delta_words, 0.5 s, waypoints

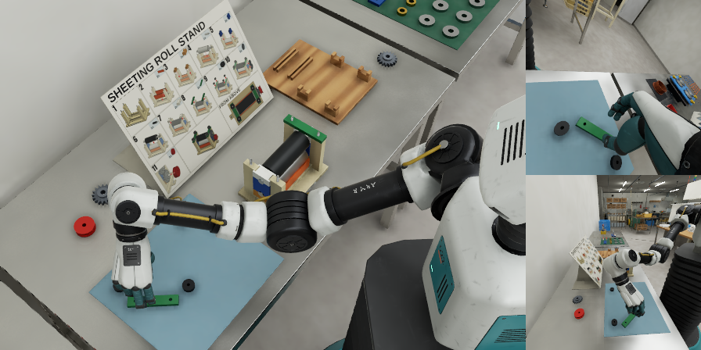R -240 1154 522, 0 100 0, 5 0 -100, 34, tips 15 22 124, 24 71 125, 7 71 125, -10 40 66, -21 40 59. Base. Camera 1233, 0 82 57, 100 0 0

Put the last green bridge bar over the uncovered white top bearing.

R left 2 down 65 away 2 tipaway 0 open 1t500500500i500500500r500500500l499500500 B500500500
